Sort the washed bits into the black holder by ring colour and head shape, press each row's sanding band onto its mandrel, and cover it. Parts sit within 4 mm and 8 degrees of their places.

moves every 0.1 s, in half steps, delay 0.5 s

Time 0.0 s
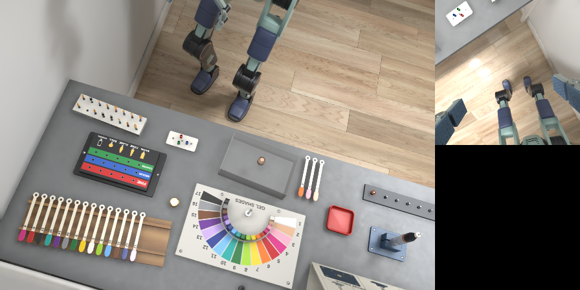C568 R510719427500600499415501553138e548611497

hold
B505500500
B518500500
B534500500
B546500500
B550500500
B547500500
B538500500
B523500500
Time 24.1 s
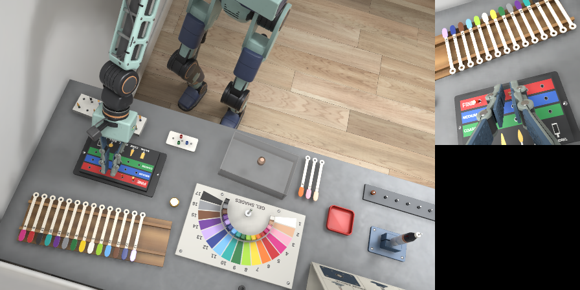C568 R458771337487586452404500527013e496652430

R524506597500504500500
R524508597499506498500
R522508591
R517512574502502499500
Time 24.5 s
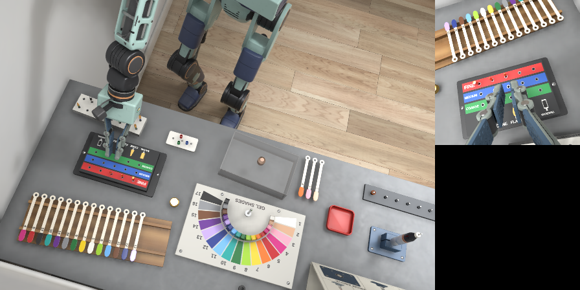C568 R461766350485586452404500529013e497643437

R514514556502502499500
R509516533
R504514515
R502510506
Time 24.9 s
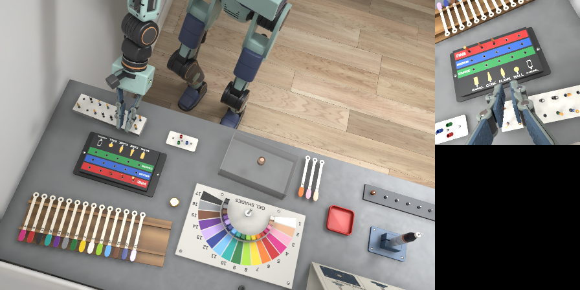C568 R466767371483586452406500533013e496634449

hold
hold
hold
R498512501
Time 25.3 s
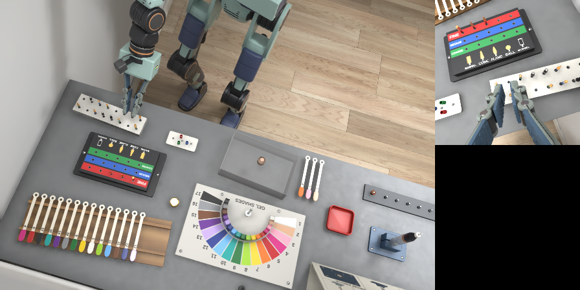C568 R468770382483586453406500534013e493632455

R498524501
R498532499
R499530498
R500524500
R501516502
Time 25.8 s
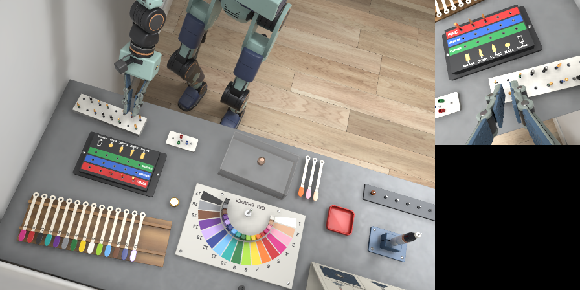C568 R468771382483587453406500534013e493633455

hold
hold
R500500500500500500487
hold
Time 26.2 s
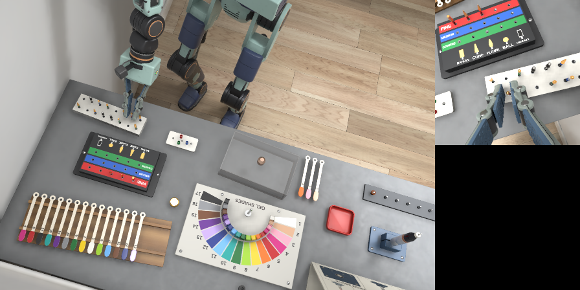C568 R468778382483587453406500534013e489637452

hold
hold
hold
hold
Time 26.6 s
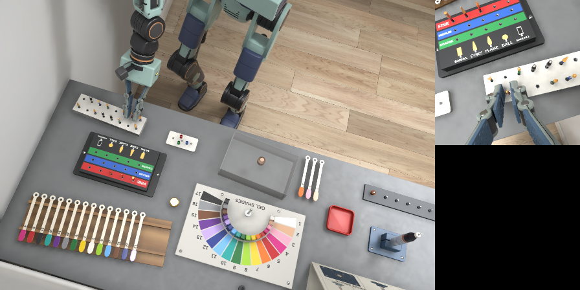C568 R468779382483587453406500534013e488639452

R500496500
R500480500
R500460500
R499446496
